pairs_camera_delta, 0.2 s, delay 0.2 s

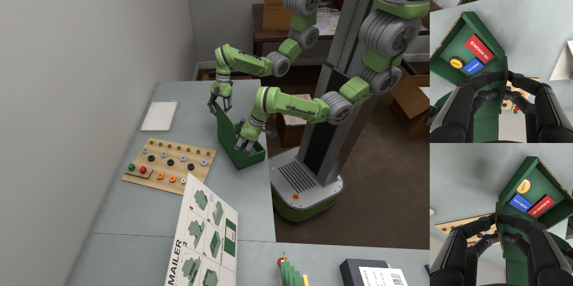R 19 -134 1065, -9 86 50, 86 32 -40, 0, tips 19 -11 141, 18 2 138, -18 8 141, -18 -5 139. L 104 12 920, -25 58 77, -26 73 -64, 0, tips 18 11 142, 18 -2 138, -18 -13 142, -18 6 140. Base. Camera 852, -8 -68 -73

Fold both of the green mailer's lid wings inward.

R: position x=+9 y=+0 z=-1 rotation rx=+1.5 ry=+10.9 rz=+12.3 grip=+1 thumb thumb_x=+0 thumb_y=+21 thumb_z=-10 index index_x=+0 index_y=-28 index_z=-18 middle middle_x=+0 middle_y=-32 middle_z=-19 ring ring_x=+0 ring_y=+31 ring_z=-20 | L: position x=+5 y=-5 z=+4 rotation rx=-1.4 ry=-11.2 rz=-12.4 thumb thumb_x=+0 thumb_y=-19 thumb_z=-11 index index_x=+0 index_y=+21 index_z=-14 middle middle_x=+0 middle_y=+32 middle_z=-19 ring ring_x=+0 ring_y=-27 ring_z=-18 | base forward=+0 left=+0 turn_left=+0.0
